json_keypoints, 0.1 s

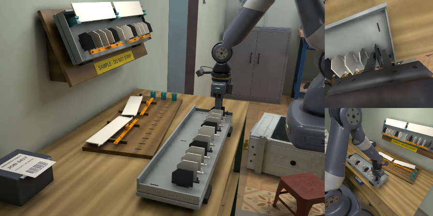R 414 15 65, -1 0 -100, 0 -100 0, 21. Base. Camera 265 1096 467, 30 -89 -34, -94 -33 2
{"arm": {"points": [414.6, 14.6, 184.8, 414.0, 35.3, 64.8, 413.9, -5.9, 64.7]}, "base": [0.0, 0.0, 0.000]}

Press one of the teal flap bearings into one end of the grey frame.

{"arm": {"points": [414.6, 14.7, 199.2, 414.0, 41.5, 79.2, 413.8, -12.0, 79.2]}, "base": [-0.1, 0.1, 0.000]}
